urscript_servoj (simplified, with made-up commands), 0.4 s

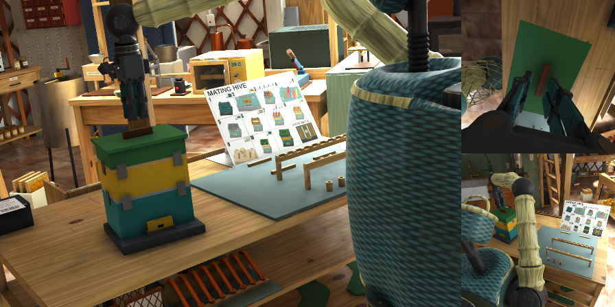R joints 140 -15 56 66 -26 -79 160, 673 340 339, 0 1 -100, 98 -20 0, 30. Torso joints 597. Base. Camera -737 1053 654, 78 -56 -28, -60 -79 -10
servoj([2.4361, -0.2582, 0.9756, 1.1594, -0.4492, -1.3768, 2.7849])
rq_move(187)
set_torso([0.597])
set_base([0.000, 0.000, 0.0000])

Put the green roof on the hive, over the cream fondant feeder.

servoj([2.4868, -0.2449, 1.0442, 1.1552, -0.4462, -1.4428, 2.8261])
rq_move(118)
set_torso([0.596])
